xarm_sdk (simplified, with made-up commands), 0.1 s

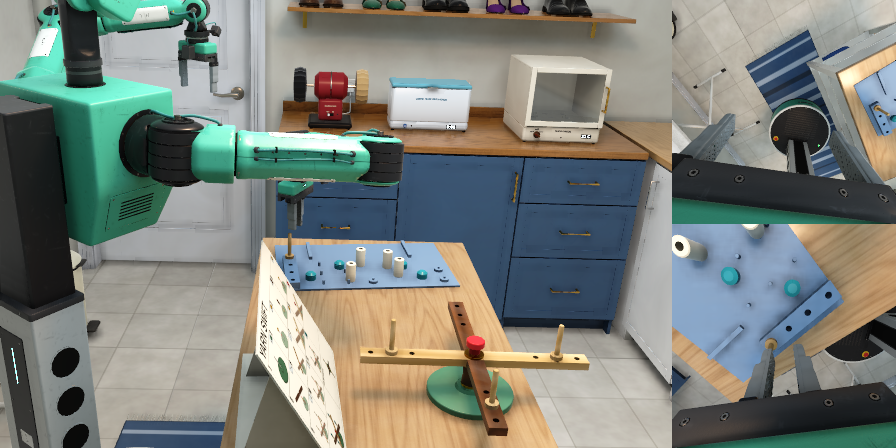R 497 -175 142, -1 0 -100, -98 -21 1, 23. L 569 251 431, 0 0 -100, 0 -100 0, 110. Base. Camera -814 -1265 818, 75 55 -37, 60 -80 4
right.set_servo_cartesian([496.8, -174.7, 141.9, 179.6, 0.0, -77.6])
right.set_gripper_position(177)
left.set_servo_cartesian([568.6, 251.2, 431.0, -179.8, -0.2, 0.1])
left.set_gripper_position(850)
base.move(0.0, 0.0, 0.0)

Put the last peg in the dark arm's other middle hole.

right.set_servo_cartesian([514.6, -143.6, 129.6, 180.0, 0.2, -77.5])
left.set_servo_cartesian([568.5, 251.4, 430.8, -179.8, -0.2, 0.1])
